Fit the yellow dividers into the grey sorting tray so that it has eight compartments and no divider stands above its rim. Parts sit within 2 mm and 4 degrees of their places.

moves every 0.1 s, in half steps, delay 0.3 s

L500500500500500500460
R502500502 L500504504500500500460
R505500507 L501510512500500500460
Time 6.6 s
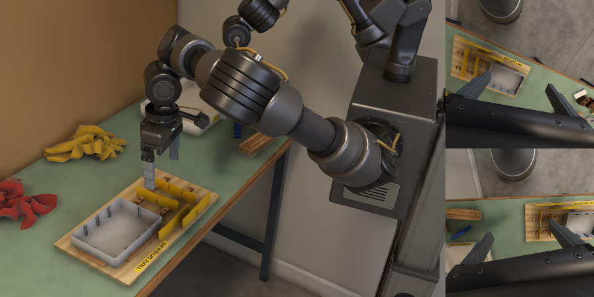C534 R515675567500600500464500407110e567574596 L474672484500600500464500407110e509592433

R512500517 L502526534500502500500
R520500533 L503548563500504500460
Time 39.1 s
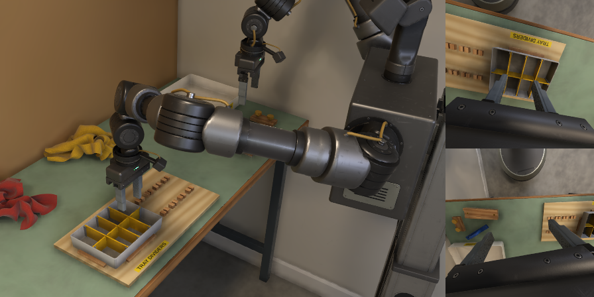C534 R529675589500600500464500407110e576574621 L453714509500600500447500415050e487626462

L500500500
hold
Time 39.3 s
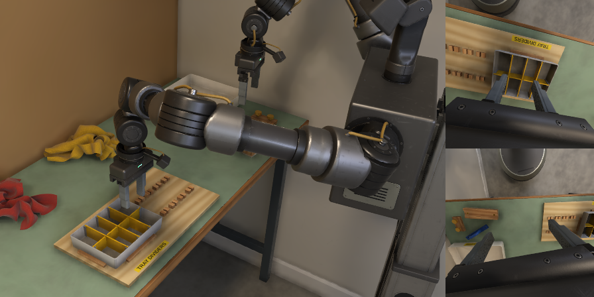C534 R529675589500600500464500407110e576574621 L454713509500600500447500415050e487624461

hold
hold
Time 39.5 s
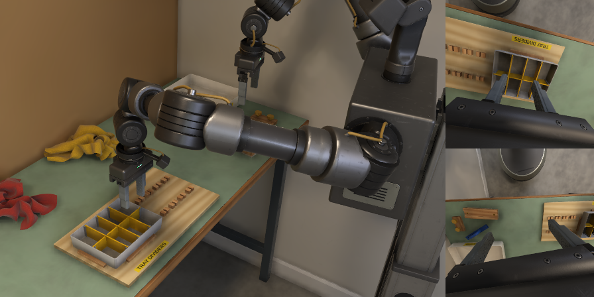C534 R528675589500600500464500407110e576574621 L454713509500600500447500415050e487624461

hold
hold
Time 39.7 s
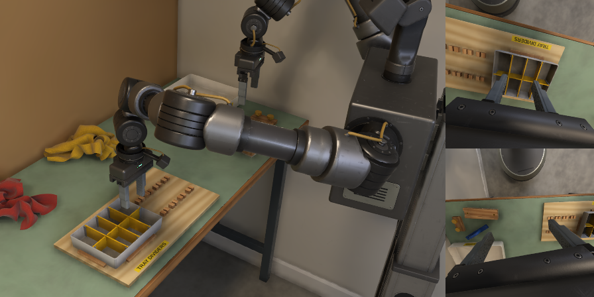C534 R529675589500600500464500407110e576574621 L454713509500600500447500415050e487624461

hold
hold
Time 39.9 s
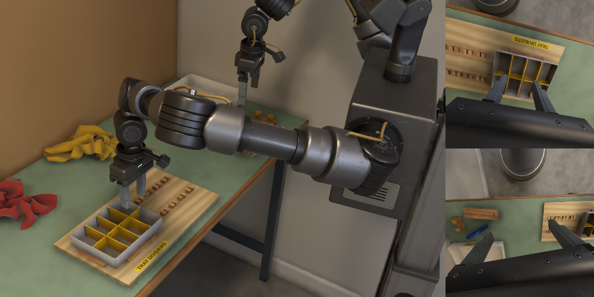C534 R529675589500600500464500407110e576574621 L454713509500600500447500415050e487624461

hold
hold
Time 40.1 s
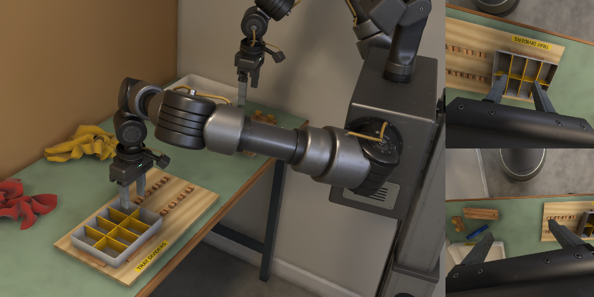C534 R528675589500600500464500407110e576574621 L454713509500600500447500415050e487624461

hold
hold
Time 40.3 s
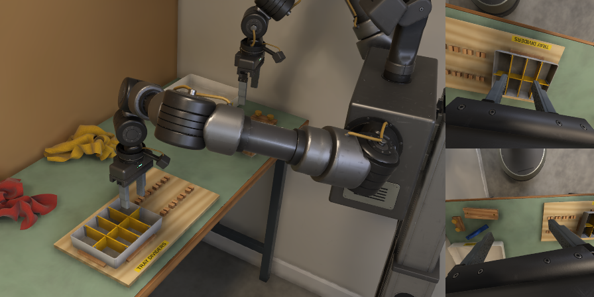C534 R529675589500600500464500407110e576574621 L454713509500600500447500415050e487624461

done
